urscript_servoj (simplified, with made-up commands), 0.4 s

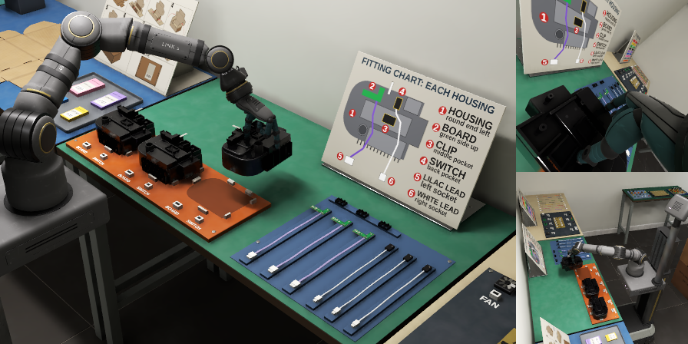R joints -29 56 -69 87 29 44 43, 536 -223 153, 0 0 -100, 23 -97 0, 50, tips 13 -3 104, 13 82 106, 5 38 53. Torso joints 550. Base. Camera -548 -1346 1079, 58 61 -55, 72 -69 -1
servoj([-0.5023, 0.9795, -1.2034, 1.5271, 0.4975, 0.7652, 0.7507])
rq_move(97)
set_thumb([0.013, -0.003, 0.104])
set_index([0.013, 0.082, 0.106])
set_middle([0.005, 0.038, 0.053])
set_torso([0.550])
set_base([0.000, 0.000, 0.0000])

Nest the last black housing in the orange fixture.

servoj([-0.5519, 1.1024, -1.3212, 1.4880, 0.5150, 1.0093, 1.0631])
rq_move(145)
set_thumb([0.013, 0.019, 0.105])
set_index([0.014, 0.061, 0.107])
